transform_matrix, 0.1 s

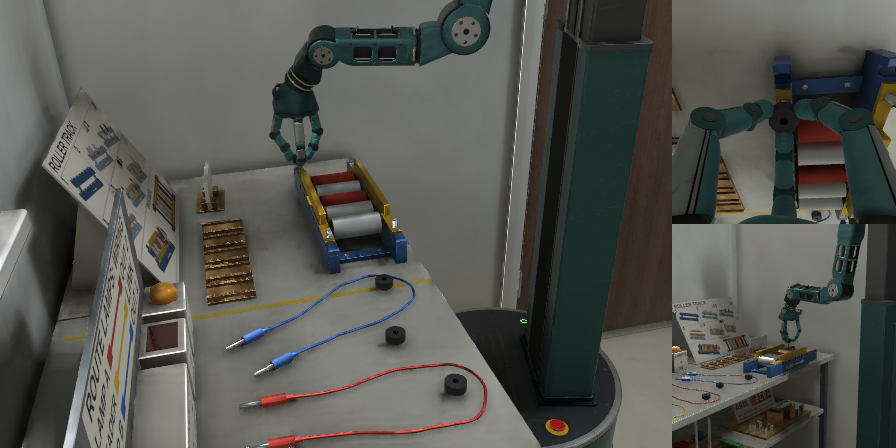R 465 -14 91, 0 0 -100, -95 31 0, 24, tips 0 -20 152, 17 10 152, -18 10 152. Base. Camera 277 1278 603, 8 -88 -46, -100 -7 -5
matrix: -0.306 -0.952 0.003 0.465 -0.952 0.306 -0.004 -0.014 0.003 -0.004 -1.000 0.091; gripper: 0.024; thumb: 0.000 -0.020 0.152; index: 0.017 0.010 0.152; middle: -0.018 0.010 0.152
base: 0.000 0.000 0.000

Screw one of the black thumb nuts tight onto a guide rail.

matrix: -0.306 -0.952 0.003 0.465 -0.952 0.306 -0.004 -0.014 0.002 -0.004 -1.000 0.085; gripper: 0.009; thumb: 0.000 -0.011 0.148; index: 0.005 0.003 0.146; middle: -0.006 0.003 0.146
